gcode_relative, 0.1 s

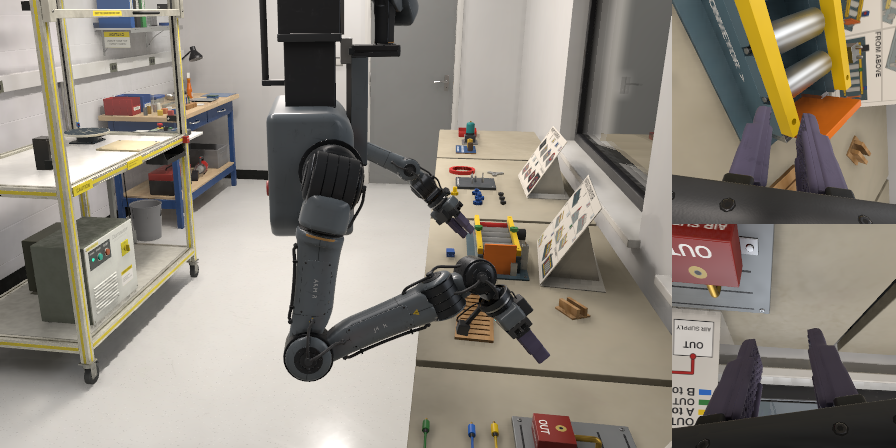R 451 -284 1000, 63 -9 -77, -4 99 -15, 40. L 504 570 964, 69 -17 -71, 52 -56 64, 24. Base. Camera 6 -1446 1657, 3 95 -31, 100 -3 0

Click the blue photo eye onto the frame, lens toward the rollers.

T2 G91 G1 X-2.9 Y7.3 Z-1.6 A4.0 B-0.9 C-4.0 S23.7
